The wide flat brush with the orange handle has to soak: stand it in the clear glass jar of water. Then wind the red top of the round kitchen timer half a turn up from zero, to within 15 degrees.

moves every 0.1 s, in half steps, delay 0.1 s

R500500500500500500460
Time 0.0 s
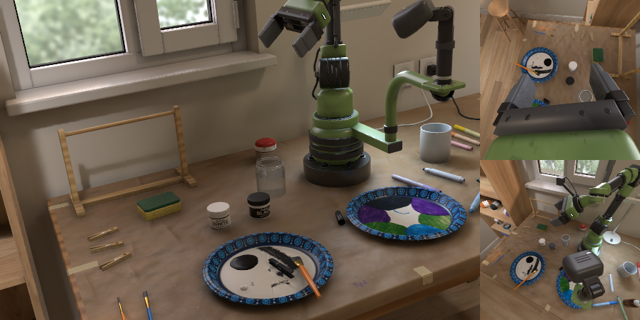C522 R516557544434559453437490577094

R497496489499498502460
R494492471497496505460
R489494440495490509500
R486502410493482512500
R487526390495472509500
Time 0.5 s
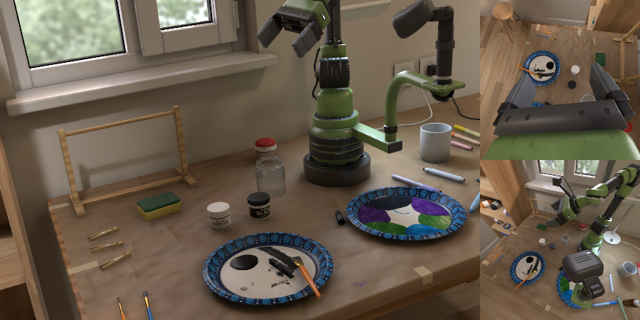C522 R514556538434556450435489575084

R489552382500466504469
R493578384505464499500
R496594390509462493500
R497606396511460490500
R498612401513460487500
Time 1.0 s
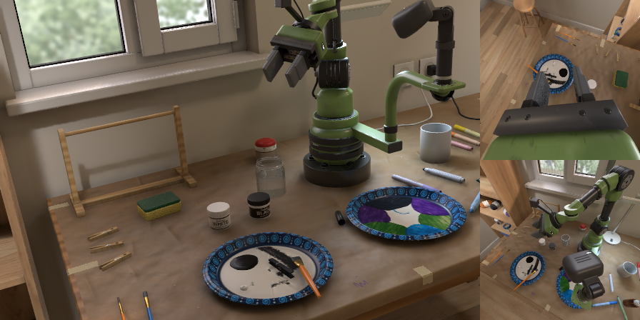C522 R512569514446556437419487557042

R501616405513458482500
R503616409514458480500
R503616413514458480500
R505614417515456479500
R507614422515456479500
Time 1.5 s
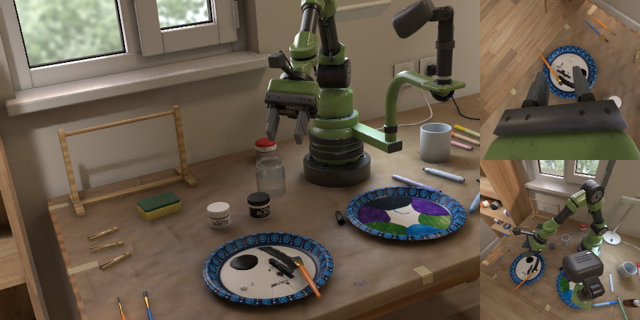C522 R513593494473567431405493530042

R507614430518456478500
R507618437520458482500
R509620442522458483500
R512622449520460486500
R514620457518464490500
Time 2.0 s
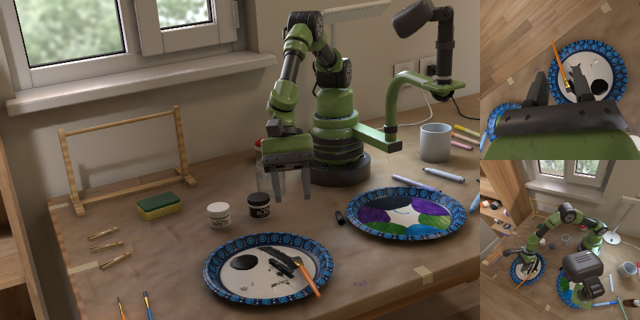C522 R515617480505578437400505499042

R514606464514472492500
R514582473509480496500
R510554483
R506532490
R503518495
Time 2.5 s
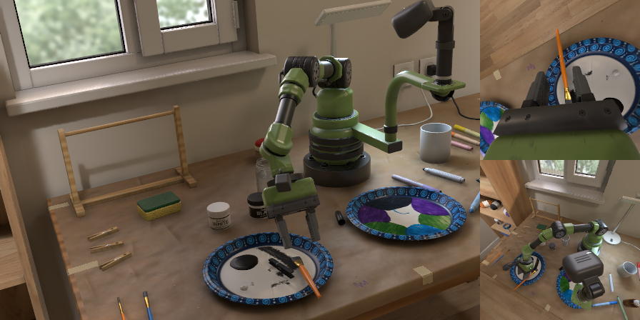C522 R517636474518582446402510483042

hold
hold
hold
R500502500500500500480
R500512496
R501526491
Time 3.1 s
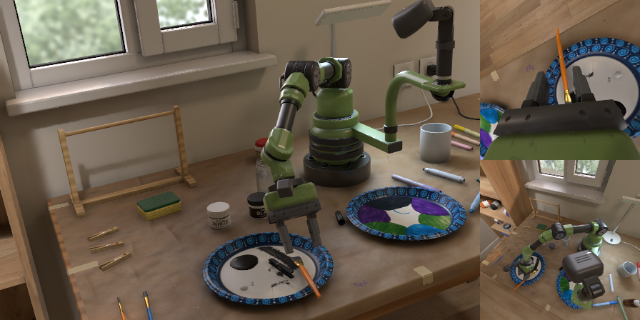C522 R518637473518582446402510483041

R503538488
R503546488
R503544488
R504542489
R504536489
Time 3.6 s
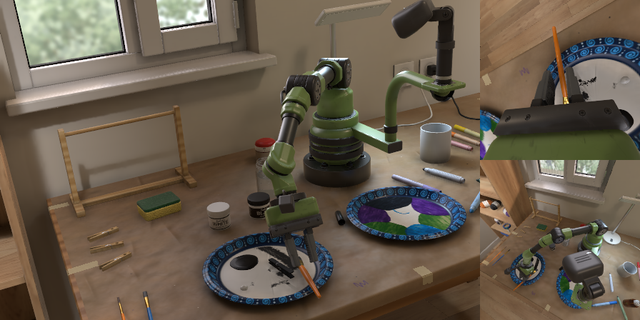C522 R518645471518582446402510483022

R505530491
R503518495
hold
hold
hold
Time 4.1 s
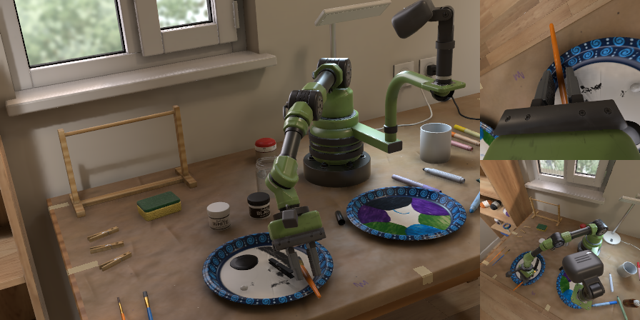C522 R519650470518582446402510483022

R500500500500498500478
hold
hold
hold
R498500499
hold
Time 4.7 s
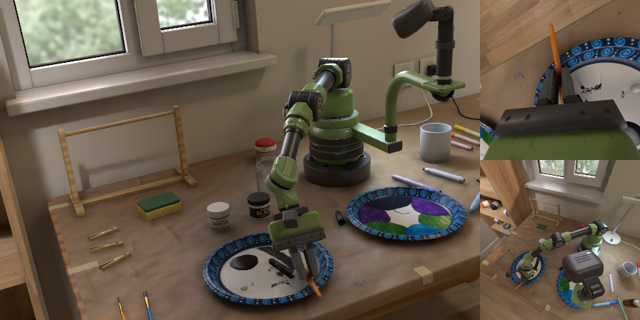C522 R519650470518582446402510482011

hold
hold
R500484500
R498464503498498499500
R491438518498492496500
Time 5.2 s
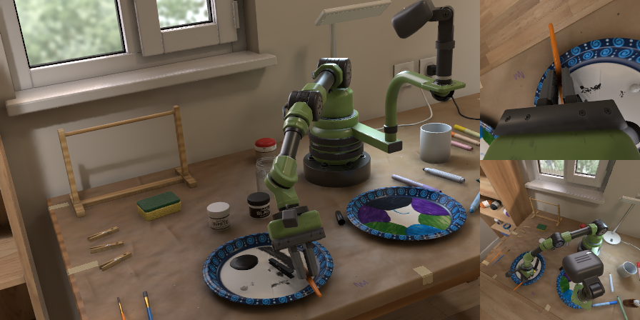C522 R519649469518582446402510482011

R485420537496484491500
R480410560495480485500
R478406580492478481500
R480408593487478478500
R482408596486480477500
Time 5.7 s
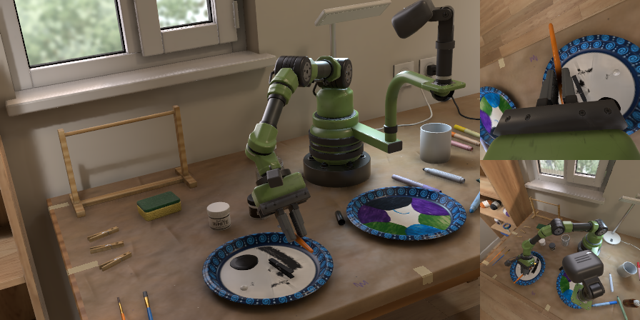C522 R515632480531578446406517471011

R487410599482484475500
R492412603479488476500
R497414606476490478500
R501416608472492481500
R504420610468494483500
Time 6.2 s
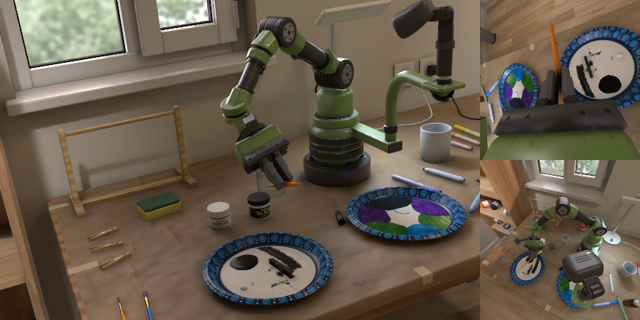C522 R512613501548563439413526459011

R508424612465498484500
R509430613462500486500
R512436617461504488500
R510448620458506492500
R508462623457508493500
